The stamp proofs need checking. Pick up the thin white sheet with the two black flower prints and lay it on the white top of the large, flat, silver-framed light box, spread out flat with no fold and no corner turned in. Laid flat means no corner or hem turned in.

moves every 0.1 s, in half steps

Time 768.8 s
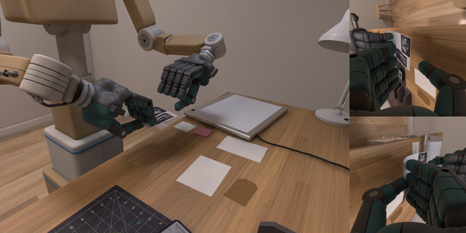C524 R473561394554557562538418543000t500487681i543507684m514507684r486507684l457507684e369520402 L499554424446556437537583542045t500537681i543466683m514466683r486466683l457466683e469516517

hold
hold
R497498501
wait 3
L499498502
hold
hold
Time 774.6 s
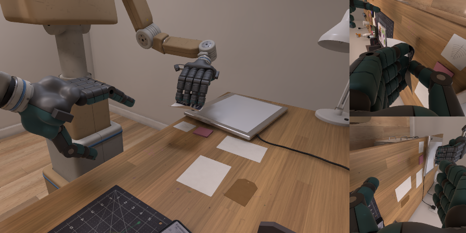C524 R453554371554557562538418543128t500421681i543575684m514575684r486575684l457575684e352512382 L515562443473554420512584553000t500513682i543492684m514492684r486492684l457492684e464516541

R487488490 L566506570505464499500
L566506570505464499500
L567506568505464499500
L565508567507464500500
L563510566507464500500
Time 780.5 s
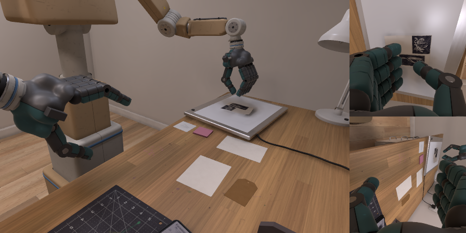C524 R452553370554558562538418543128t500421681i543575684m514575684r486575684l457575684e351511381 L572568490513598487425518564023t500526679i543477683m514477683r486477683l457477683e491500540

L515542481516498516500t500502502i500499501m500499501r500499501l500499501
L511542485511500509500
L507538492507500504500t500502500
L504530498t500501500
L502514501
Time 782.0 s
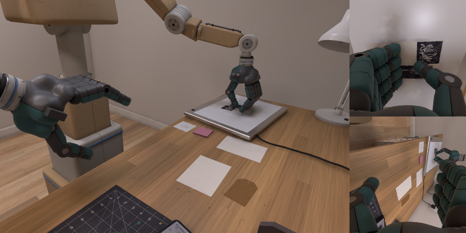C524 R452553370554557562538418543128t500421681i543575684m514575684r486575684l457575684e350511381 L576582486504600496424505565026t500527680i543475684m514475684r486475684l457475684e499496521

L496496500
hold
L496496502
hold
hold
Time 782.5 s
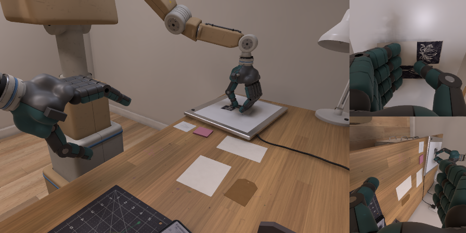C524 R452553370554557562538418543128t500421681i543575684m514575684r486575684l457575684e350511381 L576582486504600496424505565026t500527680i543475684m514475684r486475684l457475684e499496521

hold
L497500501
L497502501
hold
hold
L497494501
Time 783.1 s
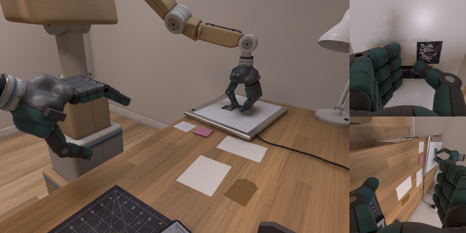C524 R452553370554557562538418543128t500421681i543575684m514575684r486575684l457575684e350511381 L576582486503600497424505565026t500527680i543475684m514475684r486475684l457475684e499496520

L496488502
L496488502
hold
hold
hold
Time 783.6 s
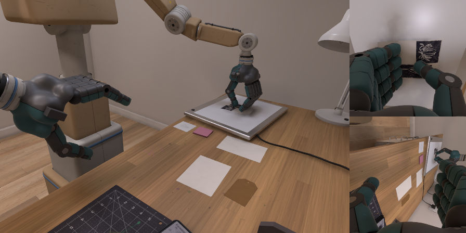C524 R452553370554557562538418543128t500421681i543575684m514575684r486575684l457575684e350511381 L576581487504600496424505565026t500527680i543475684m514475684r486475684l457475684e498496521

L496476502498500499500t500503500i500498500m500498500r500498500l500498500
L493458508496500495500t500509500i500492500m500492500r500492500l500492500
L488456514489500487500t500512500i500488500m500488500r500488500l500488500
L482462520483502481500
L474464525479502476500
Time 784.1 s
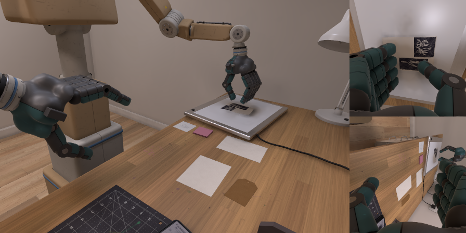C524 R452553370554557562538418543128t500421681i543575684m514575684r486575684l457575684e350511381 L574572489515598487426520564047t500537680i543464684m514464684r486464684l457464684e491501535

L472464528477502475500
L469466530477502475500
L467466534477502475500
L461466540476502477500
L456466544476502477500
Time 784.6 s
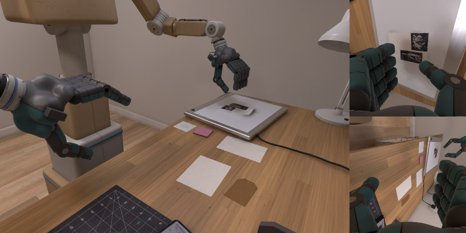C524 R452553370554557562538418543128t500421681i543575684m514575684r486575684l457575684e351511381 L565563499537587467435549558050t500539680i543463684m514463684r486463684l457463684e474501565

L452468548477502475500
L450470552479502476500
L452472548482502478500
L456476541483502481500
L465482533487502486500
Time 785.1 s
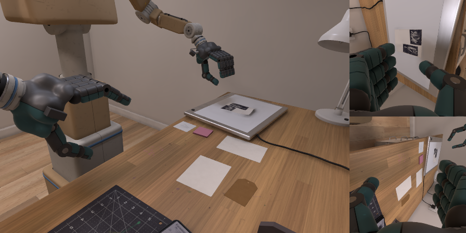C524 R452553370554557562538418543128t500421681i543575684m514575684r486575684l457575684e351511381 L553556511552571453448570548050t500539680i543463684m514463684r486463684l457463684e456488590

L474486525492502491500
L488492514
L495496504498500499500
hold
hold
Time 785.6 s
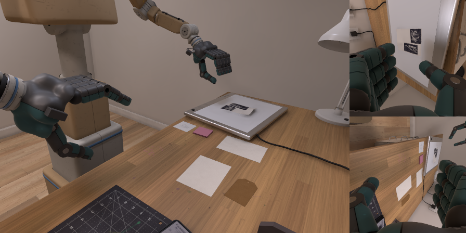C524 R452553370554557562538418543128t500421681i543575684m514575684r486575684l457575684e351511381 L551555513554568450450573547050t500539680i543463684m514463684r486463684l457463684e452484594

hold
hold
hold
hold
hold
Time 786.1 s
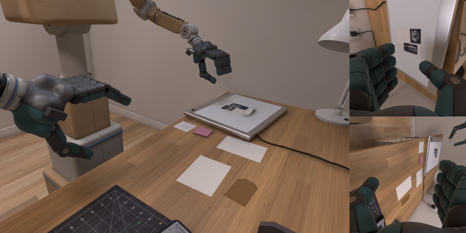C524 R452553370554557562538418543128t500421681i543575684m514575684r486575684l457575684e351511381 L551555513554568450450573547050t500539680i543463684m514463684r486463684l457463684e452483594

hold
hold
hold
hold
hold
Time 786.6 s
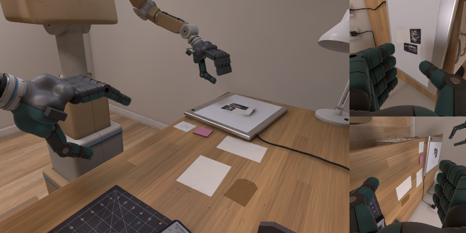C524 R452553370554557562538418543128t500421681i543575684m514575684r486575684l457575684e351511381 L551555513554568450450573547050t500539680i543463684m514463684r486463684l457463684e452483594

done
